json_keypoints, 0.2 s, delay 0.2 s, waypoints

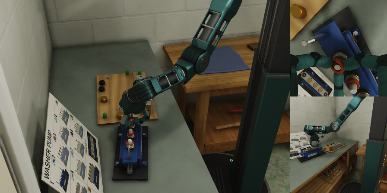R 471 261 104, 11 -13 -98, -53 83 -17, 20, tips 0 -21 133, 15 9 130, -14 8 134. Base. Camera 333 1253 934, 6 -82 -57, -100 -7 -2
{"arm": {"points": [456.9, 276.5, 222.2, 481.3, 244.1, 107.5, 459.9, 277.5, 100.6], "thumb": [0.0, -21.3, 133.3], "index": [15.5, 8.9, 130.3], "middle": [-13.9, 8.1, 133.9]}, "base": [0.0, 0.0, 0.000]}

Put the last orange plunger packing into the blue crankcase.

{"arm": {"points": [457.2, 275.9, 226.1, 481.5, 242.2, 111.4, 458.0, 278.6, 104.1], "thumb": [0.0, -23.3, 133.3], "index": [16.9, 10.2, 130.4], "middle": [-14.9, 9.1, 133.9]}, "base": [-0.1, 0.0, 0.000]}
